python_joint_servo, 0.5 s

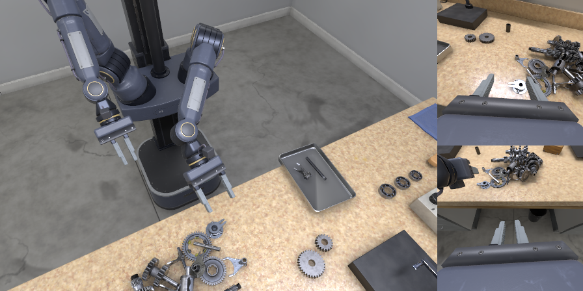R joints -42 10 -55 123 70 6 89, 503 -271 1032, 74 7 -67, 10 -99 0, 20. L joints -32 70 0 52 101 -44 86, 740 -81 997, 82 11 -56, 15 -99 3, 70. Torso joints 513. Camera 1084 -262 1753, -55 28 -79, 46 89 0
right.servo_j([-0.741, 0.175, -0.962, 2.143, 1.215, 0.101, 1.562])
right.gripper.move(0.020)
left.servo_j([-0.555, 1.218, -0.001, 0.907, 1.765, -0.765, 1.499])
left.gripper.move(0.070)
torso.move(0.513)

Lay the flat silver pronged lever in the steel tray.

right.servo_j([-0.741, 0.174, -0.962, 2.143, 1.215, 0.101, 1.561])
left.servo_j([-0.552, 1.383, 0.010, 0.746, 1.759, -0.767, 1.497])
